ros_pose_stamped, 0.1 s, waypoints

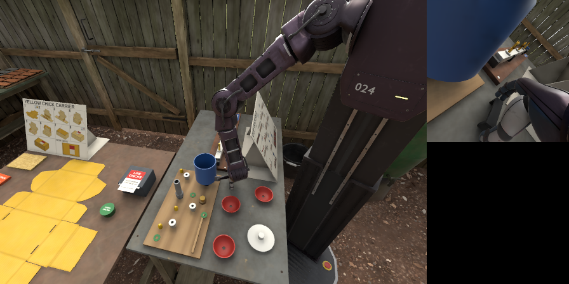R 163 -342 28, 0 0 -100, -73 -68 0, 63, tips 12 1 104, 20 77 105, 5 77 105, -8 34 56, -18 33 50. Base. Camera 622 4 758, -54 -54 -65, -69 73 -3
pose: {position: {x: 0.1633, y: -0.3423, z: 0.0282}, orientation: {x: -0.918, y: 0.398, z: 0.002, w: 0.000}}
gripper: {position: 0.0633}
thumb: {thumb_x: 0.0121, thumb_y: 0.0011, thumb_z: 0.1044}
index: {index_x: 0.0200, index_y: 0.0771, index_z: 0.1052}
middle: {middle_x: 0.0052, middle_y: 0.0770, middle_z: 0.1049}
ring: {ring_x: -0.0080, ring_y: 0.0341, ring_z: 0.0555}
little: {little_x: -0.0175, little_y: 0.0332, little_z: 0.0497}
base: {forward: 0.0000, left: 0.0000, turn_left: 0.000}

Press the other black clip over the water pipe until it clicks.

pose: {position: {x: 0.1632, y: -0.3421, z: 0.0254}, orientation: {x: -0.920, y: 0.392, z: 0.002, w: -0.001}}
gripper: {position: 0.0635}
thumb: {thumb_x: 0.0122, thumb_y: 0.0006, thumb_z: 0.1044}
index: {index_x: 0.0200, index_y: 0.0780, index_z: 0.1051}
middle: {middle_x: 0.0052, middle_y: 0.0779, middle_z: 0.1049}
ring: {ring_x: -0.0080, ring_y: 0.0340, ring_z: 0.0552}
little: {little_x: -0.0173, little_y: 0.0332, little_z: 0.0498}
base: {forward: 0.0000, left: -0.0001, turn_left: 0.000}
